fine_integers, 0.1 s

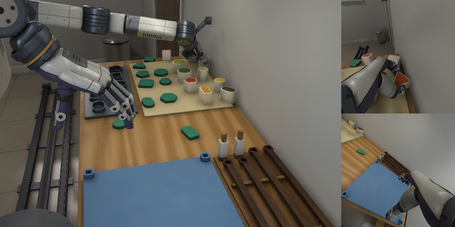R 371 -414 273, 0 0 -100, 100 0 0, 96, tips 15 -12 123, 21 106 124, 4 106 125, -13 107 122, -28 104 102. L 812 354 49, 54 5 -84, 11 -99 1, 37, tips 15 -21 124, 24 -73 125, 6 -73 125, -10 -40 63, -21 -39 57. Base. Camera 397 -931 582, 18 84 -51, 98 -21 -1
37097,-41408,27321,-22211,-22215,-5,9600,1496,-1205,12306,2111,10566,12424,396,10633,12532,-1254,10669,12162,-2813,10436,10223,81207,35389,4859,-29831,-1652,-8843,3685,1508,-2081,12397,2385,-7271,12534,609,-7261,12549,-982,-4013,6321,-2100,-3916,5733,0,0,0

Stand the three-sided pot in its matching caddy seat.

37104,-41400,27321,-22211,-22214,-3,9600,1492,-1200,12307,2112,10562,12425,393,10631,12533,-1256,10666,12164,-2815,10434,10224,81209,35391,5507,-29832,-1652,-8848,2224,1721,-4895,11613,2266,-5876,12207,596,-5771,12023,-982,-4013,6018,-2004,-3914,5479,0,22,-1
